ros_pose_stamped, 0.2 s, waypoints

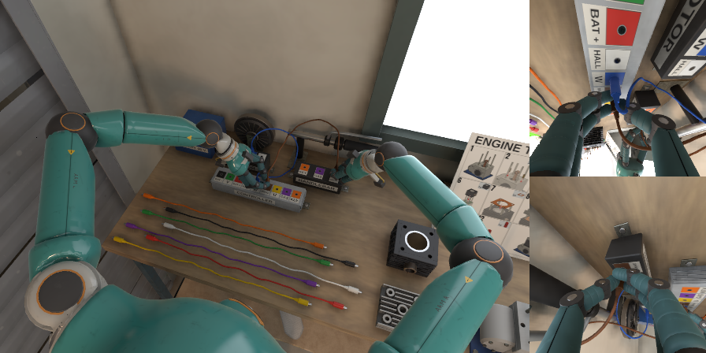R 686 -110 879, 36 47 -81, -92 32 -22, 0, tips 0 -6 144, 12 1 144, -12 14 147. L 584 93 874, 21 -54 -82, 98 10 18, 1, tips 0 5 143, 12 -12 147, -12 -14 148. Base. Camera 5 -138 1685, 57 22 -79, 34 -94 -2
right_pose: {position: {x: 0.6864, y: -0.1102, z: 0.8787}, orientation: {x: -0.576, y: 0.756, z: 0.082, w: 0.299}}
right_gripper: {position: 0.0000}
right_thumb: {thumb_x: 0.0000, thumb_y: -0.0060, thumb_z: 0.1438}
right_index: {index_x: 0.0115, index_y: 0.0011, index_z: 0.1439}
right_middle: {middle_x: -0.0115, middle_y: 0.0139, middle_z: 0.1471}
left_pose: {position: {x: 0.5843, y: 0.0927, z: 0.8736}, orientation: {x: 0.657, y: 0.691, z: -0.129, w: 0.274}}
left_gripper: {position: 0.0008}
left_thumb: {thumb_x: 0.0000, thumb_y: 0.0049, thumb_z: 0.1429}
left_index: {index_x: 0.0115, index_y: -0.0118, index_z: 0.1470}
left_middle: {middle_x: -0.0115, middle_y: -0.0143, middle_z: 0.1480}
base: {forward: 0.0000, left: 0.0000, turn_left: 0.000}

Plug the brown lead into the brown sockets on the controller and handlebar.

right_pose: {position: {x: 0.6864, y: -0.1103, z: 0.8727}, orientation: {x: -0.575, y: 0.756, z: 0.086, w: 0.303}}
right_thumb: {thumb_x: 0.0000, thumb_y: 0.0050, thumb_z: 0.1388}
right_index: {index_x: 0.0115, index_y: -0.0039, index_z: 0.1419}
right_middle: {middle_x: -0.0115, middle_y: -0.0011, middle_z: 0.1411}
left_pose: {position: {x: 0.5835, y: 0.0940, z: 0.8666}, orientation: {x: 0.656, y: 0.691, z: -0.129, w: 0.273}}
left_gripper: {position: 0.0000}
left_thumb: {thumb_x: 0.0000, thumb_y: -0.0033, thumb_z: 0.1389}
left_index: {index_x: 0.0115, index_y: -0.0116, index_z: 0.1470}
left_middle: {middle_x: -0.0115, middle_y: -0.0002, middle_z: 0.1420}
base: {forward: -0.0003, left: -0.0001, turn_left: 0.000}
